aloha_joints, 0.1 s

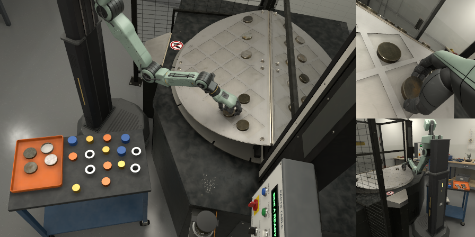R joints 8 34 85 9 -70 -6, 823 -43 964, 23 6 -97, 97 0 23, 59, tips 20 16 149, 31 93 150, 8 95 149, -14 52 68. Torso joints 624. Base. Camera 841 -1142 2292, -15 56 -81, 92 39 9
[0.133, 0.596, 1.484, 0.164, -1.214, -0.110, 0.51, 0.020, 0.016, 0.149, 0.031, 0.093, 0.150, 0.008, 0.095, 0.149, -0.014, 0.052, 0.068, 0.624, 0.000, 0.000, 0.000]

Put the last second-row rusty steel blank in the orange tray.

[0.133, 0.601, 1.492, 0.163, -1.232, -0.109, 0.39, 0.023, 0.056, 0.139, 0.029, 0.073, 0.146, 0.007, 0.075, 0.144, -0.014, 0.051, 0.068, 0.624, 0.000, 0.000, 0.000]
